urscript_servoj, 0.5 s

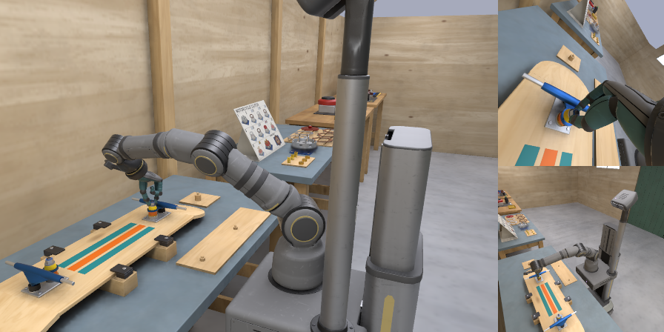R joints -26 46 -38 63 -9 88 106, 542 -59 110, 0 -1 -100, -33 -94 0, 4, tips 13 27 104, 13 49 106, 5 37 53. Torso joints 444. Base. Camera -159 841 559, 37 -88 -29, -92 -39 1
servoj([-0.4592, 0.8043, -0.6647, 1.0987, -0.1651, 1.5375, 1.8512])
rq_move(244)
set_thumb([0.013, 0.027, 0.104])
set_index([0.013, 0.049, 0.106])
set_middle([0.005, 0.037, 0.053])
set_torso([0.444])
set_base([0.000, 0.000, 0.0000])

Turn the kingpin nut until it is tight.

servoj([-0.5751, 0.5070, -0.6389, 1.5403, -0.3874, 1.0269, 1.4856])
rq_move(230)
set_thumb([0.013, 0.023, 0.104])
set_index([0.013, 0.052, 0.106])
set_middle([0.005, 0.036, 0.053])
